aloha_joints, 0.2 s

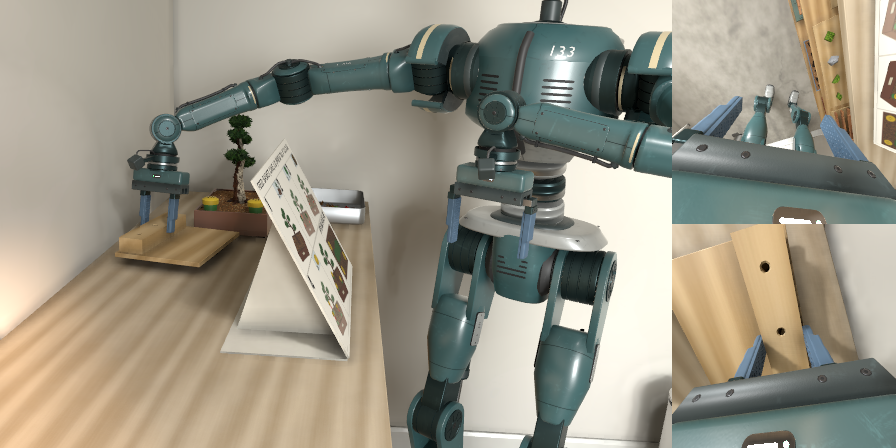R joints 66 71 -90 43 112 -62 -58, 429 -659 913, 18 7 -98, 41 -91 1, 50. L joints 72 27 -80 116 -103 98 -94, 361 58 1019, 0 0 -100, 0 -100 0, 110. Torso joints 497. Base. Camera 1340 447 1317, -79 -55 -26, -58 81 5
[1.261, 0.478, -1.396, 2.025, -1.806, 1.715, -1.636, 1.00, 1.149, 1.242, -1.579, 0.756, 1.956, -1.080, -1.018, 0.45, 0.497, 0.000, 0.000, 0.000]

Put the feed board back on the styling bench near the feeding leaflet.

[1.261, 0.479, -1.396, 2.027, -1.807, 1.714, -1.635, 1.00, 1.153, 1.246, -1.577, 0.759, 1.957, -1.085, -1.018, 0.36, 0.497, 0.000, 0.000, 0.000]
